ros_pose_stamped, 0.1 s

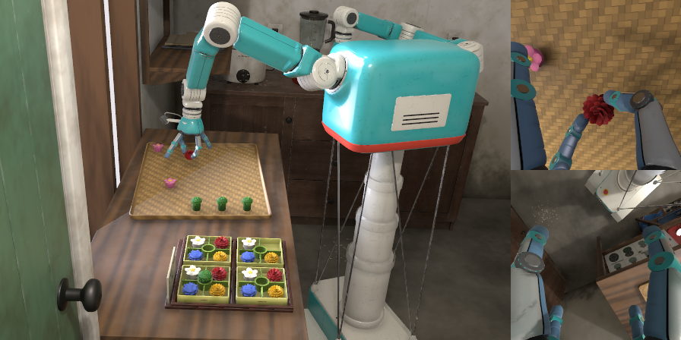R 354 20 280, 0 0 -100, 0 100 0, 126, tips 0 -73 123, 72 0 123, 0 72 123, -72 0 123. L 224 618 80, -4 8 -100, 90 44 0, 29, tips 0 21 123, 90 0 114, 0 -22 123, -90 0 114. Base. Camera -1352 978 792, 84 -32 -43, -33 -94 5
right_pose: {position: {x: 0.3540, y: 0.0204, z: 0.2798}, orientation: {x: 0.000, y: -1.000, z: 0.000, w: 0.001}}
right_gripper: {position: 0.1261}
right_thumb: {thumb_x: 0.0000, thumb_y: -0.0726, thumb_z: 0.1232}
right_index: {index_x: 0.0724, index_y: 0.0000, index_z: 0.1233}
right_middle: {middle_x: 0.0000, middle_y: 0.0724, middle_z: 0.1233}
right_ring: {ring_x: -0.0724, ring_y: 0.0000, ring_z: 0.1233}
left_pose: {position: {x: 0.2245, y: 0.6184, z: 0.0797}, orientation: {x: -0.529, y: -0.847, z: -0.025, w: 0.038}}
left_gripper: {position: 0.0294}
left_thumb: {thumb_x: 0.0000, thumb_y: 0.0211, thumb_z: 0.1229}
left_index: {index_x: 0.0896, index_y: 0.0000, index_z: 0.1141}
left_middle: {middle_x: 0.0000, middle_y: -0.0217, middle_z: 0.1232}
left_ring: {ring_x: -0.0898, ring_y: 0.0000, ring_z: 0.1137}
base: {forward: 0.0000, left: 0.0000, turn_left: 0.000}

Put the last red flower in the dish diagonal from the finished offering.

right_pose: {position: {x: 0.3536, y: 0.0209, z: 0.2799}, orientation: {x: 0.000, y: -1.000, z: 0.000, w: 0.001}}
left_pose: {position: {x: 0.1714, y: 0.6083, z: 0.0795}, orientation: {x: -0.529, y: -0.847, z: -0.025, w: 0.036}}
left_gripper: {position: 0.0146}
left_thumb: {thumb_x: 0.0000, thumb_y: 0.0189, thumb_z: 0.1219}
left_index: {index_x: 0.0895, index_y: 0.0000, index_z: 0.1142}
left_middle: {middle_x: 0.0000, middle_y: -0.0182, middle_z: 0.1218}
left_ring: {ring_x: -0.0898, ring_y: 0.0000, ring_z: 0.1133}
base: {forward: 0.0002, left: 0.0000, turn_left: 0.000}
